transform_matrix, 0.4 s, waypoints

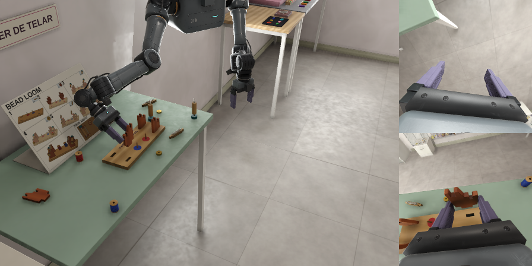R 506 -673 134, 66 42 -62, 54 -84 0, 56. L 489 -59 84, 0 0 -100, 0 100 0, 94. Base. Camera 1627 -1100 952, -67 47 -57, 56 82 1
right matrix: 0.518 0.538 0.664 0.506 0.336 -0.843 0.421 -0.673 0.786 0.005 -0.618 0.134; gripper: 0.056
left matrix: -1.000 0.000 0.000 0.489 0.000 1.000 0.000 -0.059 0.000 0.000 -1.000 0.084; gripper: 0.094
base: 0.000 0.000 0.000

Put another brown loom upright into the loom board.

right matrix: 0.518 0.539 0.665 0.507 0.335 -0.843 0.422 -0.673 0.787 0.004 -0.617 0.087; gripper: 0.046
